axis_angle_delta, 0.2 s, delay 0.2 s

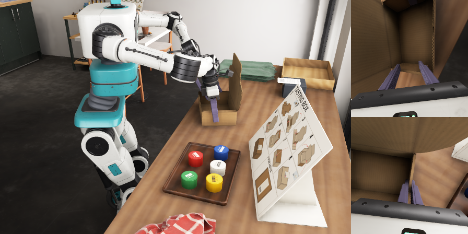R 472 -135 37, 16 -1 -99, -6 -100 0, 8. L 497 74 66, 48 -8 -88, -88 -2 -48, 64. Base. Camera 224 -1336 685, 5 88 -47, 100 -7 -1

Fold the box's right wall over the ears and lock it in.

right position: 0.0 -0.1 -0.2; rotation: 0.42 0.52 0.74 0.9; gripper: 6.4
left position: -0.1 0.1 -0.9; rotation: 0.01 0.98 0.21 1.7; gripper: 6.4
base: 0.0 0.0 0.0
